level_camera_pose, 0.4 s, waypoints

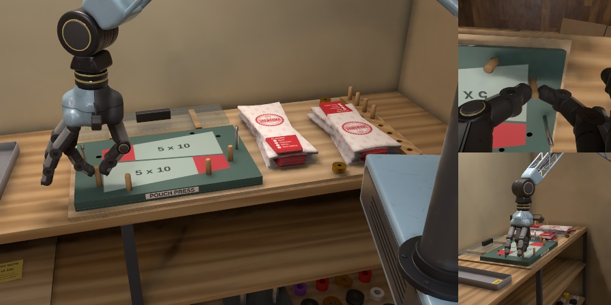R -275 503 850, -9 100 -3, -96 -9 -25, 5, tips 0 -15 175, 30 95 176, 0 13 177, -30 95 176. Camera 582, -1 49 87, 100 1 0
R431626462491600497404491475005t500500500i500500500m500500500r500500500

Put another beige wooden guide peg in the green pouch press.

R431629462491600498403491476000t500520491m500470484r500501500
